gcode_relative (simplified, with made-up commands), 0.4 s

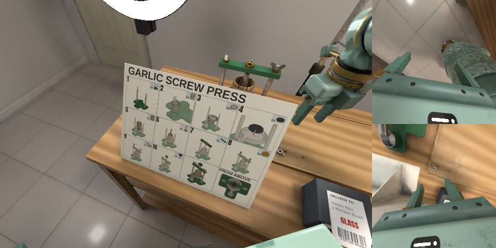R 362 -383 986, 0 0 -100, -9 -100 0, 53. L 192 363 656, 0 0 -100, 0 -100 0, 110. Base. Camera 166 -17 1303, 61 -14 -78, -23 -97 0

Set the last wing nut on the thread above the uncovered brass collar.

T1 G91 G1 X0.2 Y0.5 Z-44.4 A0.0 B0.0 C-0.4 S52.5
